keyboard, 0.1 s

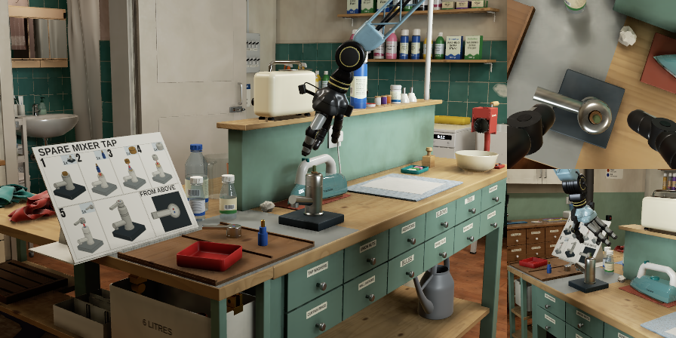R 169 252 1851, -35 92 18, 38 -4 93, 70, tips 0 -47 176, 30 123 159, 0 45 178, -30 124 157. Camera 482, 0 17 99, 100 0 0

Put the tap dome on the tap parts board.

> d2 f10 w1
